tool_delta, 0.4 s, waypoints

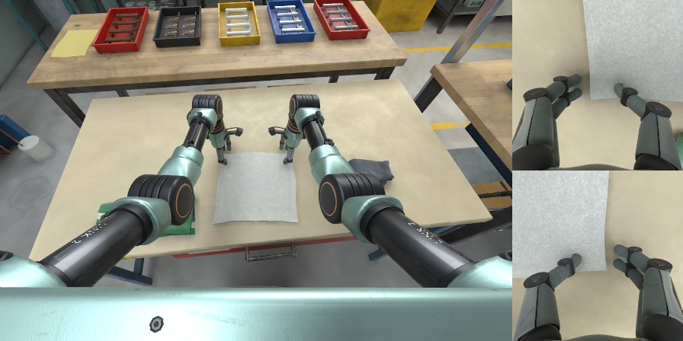R 108 691 503, -12 99 2, 0 -2 100, 46, tips 0 -32 145, 12 31 146, -12 31 146. L -115 691 501, 10 100 1, 0 1 -100, 46, tips 0 32 145, 12 -31 147, -12 -31 147. Base. Head 0 58. Camera 1509, 0 85 53, 100 0 0

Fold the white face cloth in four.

R500497504499501501482t500513497i500490498m500490498 L500503504500501500481t500487497i500510498m500510498 B500500500
